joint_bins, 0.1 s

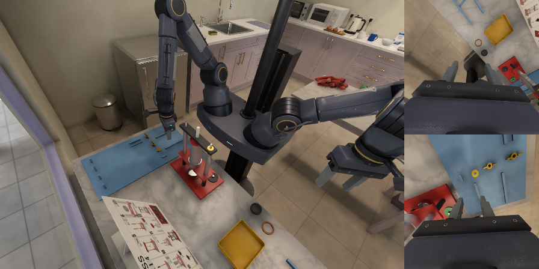R joints -2 34 -1 125 -44 29 60, 359 -186 124, 0 0 -100, -31 -95 0, 40. L joints -56 -39 -53 107 -50 98 43, 253 441 365, 0 0 -100, 65 -76 0, 63. Torso joints 590. Base. Camera 712 362 762, -53 -48 -70, -73 67 9

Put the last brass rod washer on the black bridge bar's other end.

131 140 123 120 124 121 128 92 128 128 128 128 128 128 128 146 128 128 128 128
